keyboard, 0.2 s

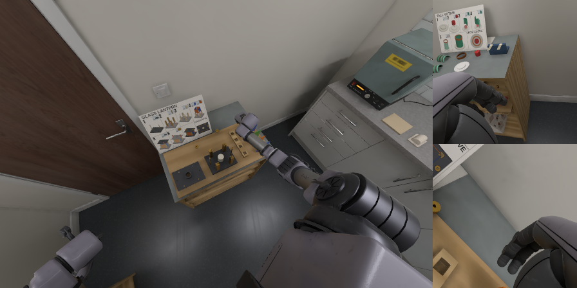R 168 812 576, 24 96 12, -44 0 90, 44, tips 15 17 124, 23 76 125, 5 77 125, -11 40 66, -27 38 59. L -479 662 -106, -25 94 23, 53 -7 84, 96, tips 15 12 123, 26 -105 124, 5 -106 125, -16 -106 122, -40 -102 103. Base. Camera 1822, 0 88 47, 100 0 0

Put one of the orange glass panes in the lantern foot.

R> d32 f4 w35 x1
